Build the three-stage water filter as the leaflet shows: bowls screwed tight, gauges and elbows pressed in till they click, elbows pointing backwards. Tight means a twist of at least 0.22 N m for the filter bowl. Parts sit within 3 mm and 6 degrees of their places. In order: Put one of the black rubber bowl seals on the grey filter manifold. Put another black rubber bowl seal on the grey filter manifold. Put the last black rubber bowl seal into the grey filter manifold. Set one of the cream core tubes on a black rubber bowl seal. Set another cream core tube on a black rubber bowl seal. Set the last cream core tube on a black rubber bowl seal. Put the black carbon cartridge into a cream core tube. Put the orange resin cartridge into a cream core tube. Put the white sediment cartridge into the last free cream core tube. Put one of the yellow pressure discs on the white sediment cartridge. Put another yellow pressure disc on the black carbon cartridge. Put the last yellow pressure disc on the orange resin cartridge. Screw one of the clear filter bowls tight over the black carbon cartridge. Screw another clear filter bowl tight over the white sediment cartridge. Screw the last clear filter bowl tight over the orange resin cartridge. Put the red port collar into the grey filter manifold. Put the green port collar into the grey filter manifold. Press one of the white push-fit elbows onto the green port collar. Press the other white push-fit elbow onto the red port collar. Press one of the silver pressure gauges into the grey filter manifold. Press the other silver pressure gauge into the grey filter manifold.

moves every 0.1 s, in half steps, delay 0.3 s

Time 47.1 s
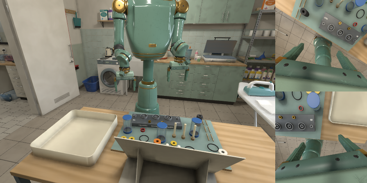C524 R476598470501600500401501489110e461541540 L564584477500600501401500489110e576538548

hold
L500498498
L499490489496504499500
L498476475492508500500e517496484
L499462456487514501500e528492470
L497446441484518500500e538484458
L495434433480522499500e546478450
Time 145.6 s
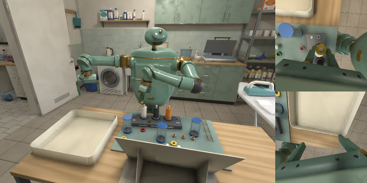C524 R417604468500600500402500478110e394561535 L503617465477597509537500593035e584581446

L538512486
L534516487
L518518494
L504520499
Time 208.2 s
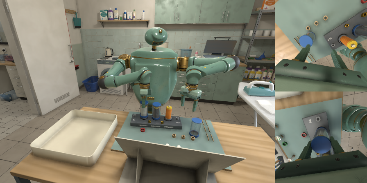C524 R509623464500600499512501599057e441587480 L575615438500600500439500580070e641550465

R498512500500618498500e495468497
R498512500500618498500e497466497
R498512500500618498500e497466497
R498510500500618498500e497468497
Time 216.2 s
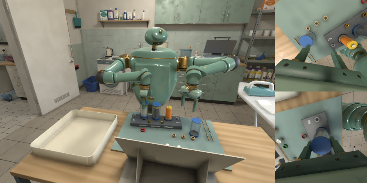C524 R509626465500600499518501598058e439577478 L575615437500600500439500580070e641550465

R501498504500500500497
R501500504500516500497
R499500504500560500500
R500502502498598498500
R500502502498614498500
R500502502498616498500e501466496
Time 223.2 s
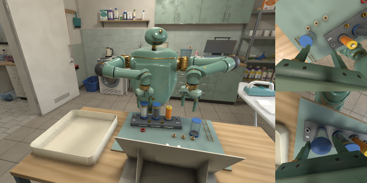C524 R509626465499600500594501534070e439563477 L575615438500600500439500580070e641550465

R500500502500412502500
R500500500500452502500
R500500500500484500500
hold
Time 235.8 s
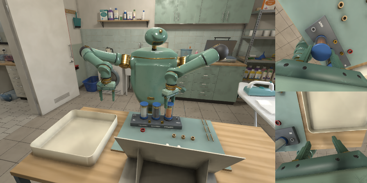C524 R448615466500600499400500505070e402542519 L551623458501600501421501439057e613533455

L498508500500616502500
L498508500500618502500
L496508499500618500500
L496508499500618500500
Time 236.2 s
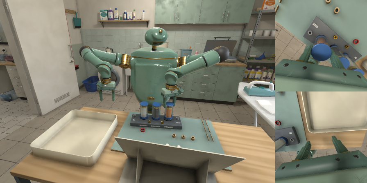C524 R448615466500600499400500505070e402542519 L551623458501600500402501479057e615536454

L496506499502618500500
L496506499502618500500
L494506499500616500500
L494506499500618500500
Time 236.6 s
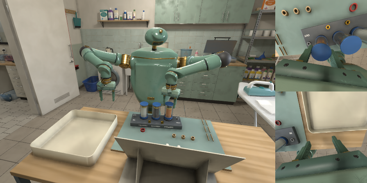C524 R448615466500600499400500505070e402542519 L551624458500600500421500562057e618543453

L494506501500618500500
L494506501500618498500
L494506501500618498500
L493506503500618500500
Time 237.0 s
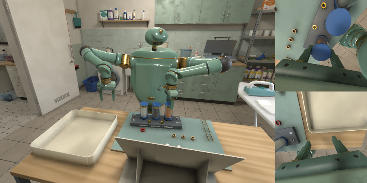C524 R448615466500600499400500505070e402542519 L551624458500600500497500600057e621549452

L493506503502616500500
L495506503502616498500
L495506503500618498500
L495506503500616498500
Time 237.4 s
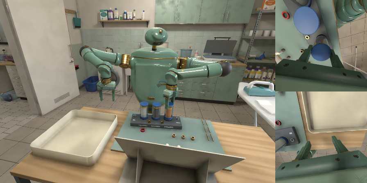C524 R448615466500600500400500505070e402542519 L551624458500600499575501567057e622555452

L497506503500616498500
L497506503500618498500
L497506503500620498500
L498506502500618498500
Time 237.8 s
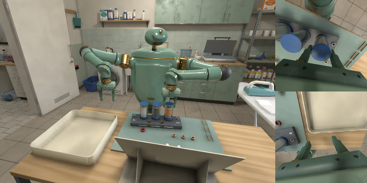C524 R448615466500600500400500505070e402542519 L551624458500600500599500486057e623562451

L500506502500618498500
L500506502498616498500
L500506500498618498500
L500506500498620500500
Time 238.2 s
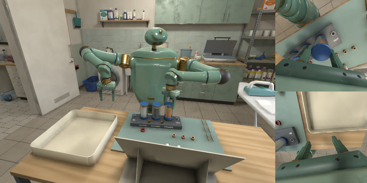C524 R448615466500600500400500505070e402542519 L551624458500600500561501421057e623568452

L500506500498618500500e497542505
L498506498498610500500
L498506498500582500500e494546507
L498504498500550500500e492560510
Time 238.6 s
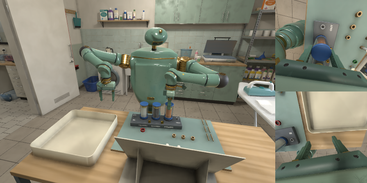C524 R448615466500600499400500505070e402542519 L551624458500600500468500405057e622574452

L498504498500524500500
hold
hold
hold
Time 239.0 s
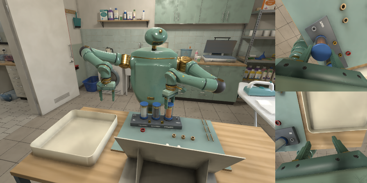C524 R448615466500600499400500505070e402542519 L551624458500600500425501434057e621584453

L499506496500502500513
hold
hold
hold
L502498502498492500500
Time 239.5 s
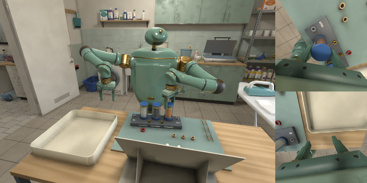C524 R448615466500600499400500505070e402542519 L551624458500600500424500435062e621586454

L502498502500452502500e502494500
L500498502500410502500
L500498502500390500500
L502498502500386500500
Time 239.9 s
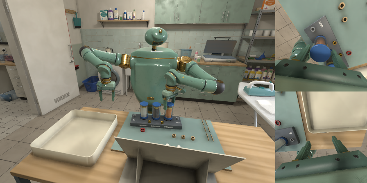C524 R448615466500600500400500505070e402542519 L550625458500600500425500434070e621586454

L502498502500384502500
L500500500500386502500
L500500500500386502500
L500498500500386502500e502476498
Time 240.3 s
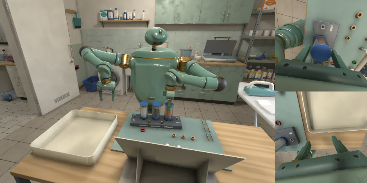C524 R448615466500600500400500505070e402542519 L550625458501600500491500400070e622579452

L500498502500386500500
L502500502502386500500
L500500502500386502500
L500498500500386502500
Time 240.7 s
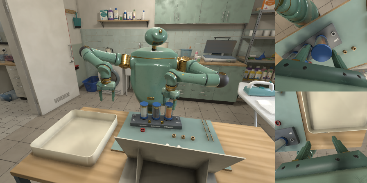C524 R448615466500600500400500505070e402542519 L550625458500600500570500429070e623573452

L500498502500386500500
L502498502500386500500
L502498500500386500500
L502500500500386500500
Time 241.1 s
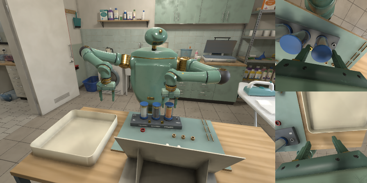C524 R448615466500600500400500505070e402542519 L550625458500600500600500507070e623567451

L500500502500386502500
L500498502500386502500e496478501
L500498500500386500500
L500500500502386500500
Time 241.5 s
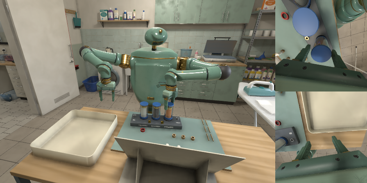C524 R448615466500600500400500505070e402542519 L551625458500600500559500580070e622560451

L500500502500386502500
L500498502500386502500
L502498502500386500500
L502498500500386500500
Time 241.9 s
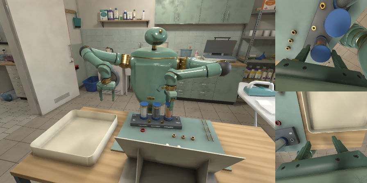C524 R448615466500600500400500505070e402542519 L550625458500600500477500597070e621554451

L500498500500386502500
L500498502500386502500
L500498502500386500500
L500498502500392500500e493480503
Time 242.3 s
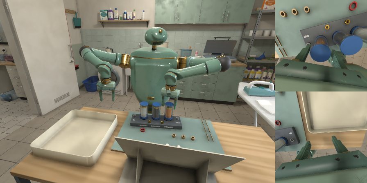C524 R448615466500600500400500505070e402542519 L551625458501600500411501546070e619548452

L500500500500420502500
L502500500500452502500
L500498500500478500500
L500498502500494500500
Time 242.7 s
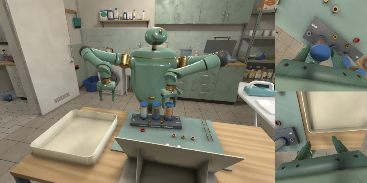C524 R448615466500600500400500505070e402542519 L550625458501600500407500463070e617542453

hold
hold
L502500500500500500497
hold
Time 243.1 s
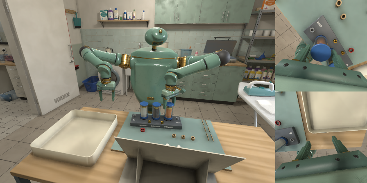C524 R448615466500600500400500505070e402542519 L550625458500600500418500443070e617541453

L500500502500500500497
hold
L500500500500502500497
hold
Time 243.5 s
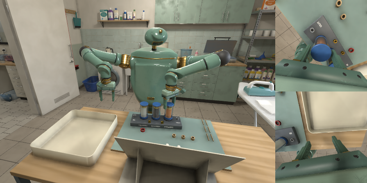C524 R448615466500600500400500505070e402542519 L551625458500600500418500443067e617541453

L500498500500500500497
L500498502
L500498502500500500497
hold
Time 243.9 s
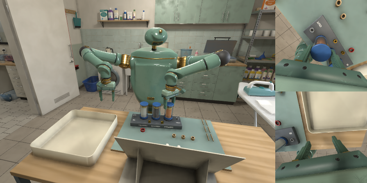C524 R448615466500600500400500505070e402542519 L550625458500600500417500444061e617541453

L500498502500508500497
L500500500500548500497
L498502500500592500497
L498502500500612500500
L498502500500616500500
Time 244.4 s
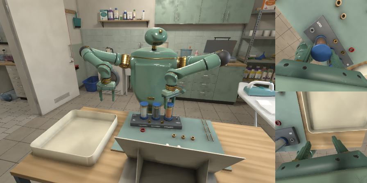C524 R448615466500600500400500505070e402542519 L551625458500600500416500446058e617541453

L498502500500618498500
L498502500500618498500
L496502499500618500500
L496502499500616500500
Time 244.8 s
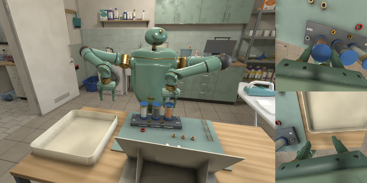C524 R448615466500600500400500505070e402542519 L551625458500600500402500519058e619547452

L496502501500616500500
L496502501500618500500
L496502501500618500500
L496502501500618500500
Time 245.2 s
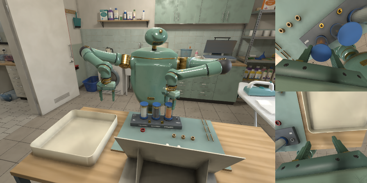C524 R448615466500600500400500505070e402542519 L551625458500600500452500588058e621553452

L495502503500618500500
L495502503500616500497
L495502503500616500500
L495502503500618500500
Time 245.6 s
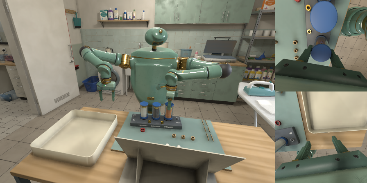C524 R448615466500600500400500505070e402542519 L551625458500600500537500593058e622559451

L495502503500618498500
L497500503498618498500
L497500503500618500500e500538502
L497500503500618500500
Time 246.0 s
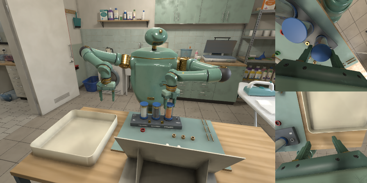C524 R448615466500600500400500505070e402542519 L551625458500600500595500531058e623565451

L497500503500618500500
L497500503500618500500
L500500502500618500500
L500500502500616500500
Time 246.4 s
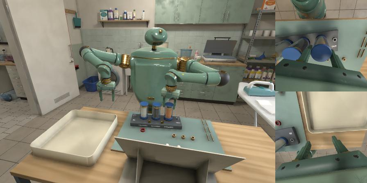C524 R448615466500600500400500505070e402542519 L551625458500600500584500446058e623572452

L500500502498618500500
L500500500498616500500
L500500500500616498500e492538506
L500500500498614498500e490548508
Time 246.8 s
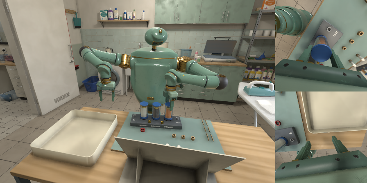C524 R448615466500600500400500505070e402542519 L551626458500600500512500401058e622578452

L500500500500604498500e475588519
L498500498500588500500
L497500497500554502500
L497502497497520503500
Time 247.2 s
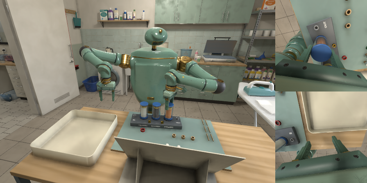C524 R448615466500600499400500505070e402542519 L551626458500600500432500427058e621586454

hold
L497502497498500502500
hold
hold
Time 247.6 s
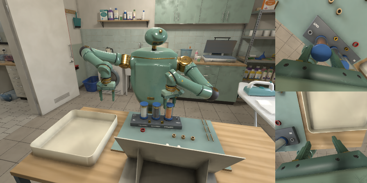C524 R448615466500600499400500505070e402542519 L551626458501600501407501462058e616600458

L497502497500498502513
hold
hold
hold
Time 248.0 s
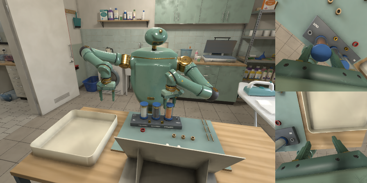C524 R448615466500600499400500505070e402542519 L551626458501600500407501463058e616600458

L502498502500494500500
L503498503500456500500
L502498502500410500500
L502498502500388502500
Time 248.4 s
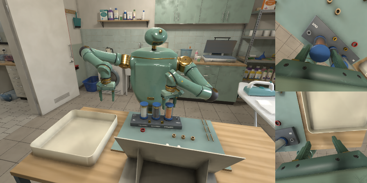C524 R448615466500600500400500505070e402542519 L550626458500600500407500462071e616601458

L502498500500384502500
L500500500500384502500
L500500502502384502500
L500498502502384502500e510470494
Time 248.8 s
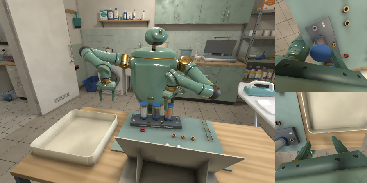C524 R448615466500600500400500505070e402542519 L551626458500600500441500419071e618595456

L500498502500384502500
L502498500500386500500
L502498500500384500500
L500498502500384502500e505472495
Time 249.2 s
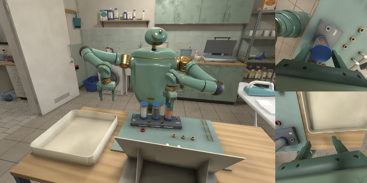C524 R448615466500600500400500505070e402542519 L551626458500600500525500403071e621587454

L500498502500384502500
L500498500500384502500
L500498500500384500500
L500498502502384500500e503474497
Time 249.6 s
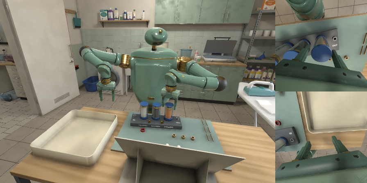C524 R448615466500600500400500505070e402542519 L551626458500600500591500458071e622580453

L500498502500384502500
L502500500500384502500
L502500500500386500500
L500498502500384500500
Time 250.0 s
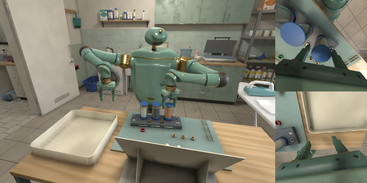C524 R448615466500600500400500505070e402542519 L551626458500600500591500542071e623573452

L500498502500384502500
L500498500500384502500e500478500
L500498500502384500500
L500498502502384500500
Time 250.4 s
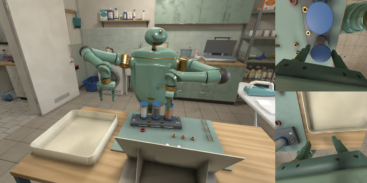C524 R448615466500600500400500505070e402542519 L551626458500600500525500597071e622566451

L500498502500384502500
L502500502500384502500
L502500500500384500500
L500498500500384500500e492474500
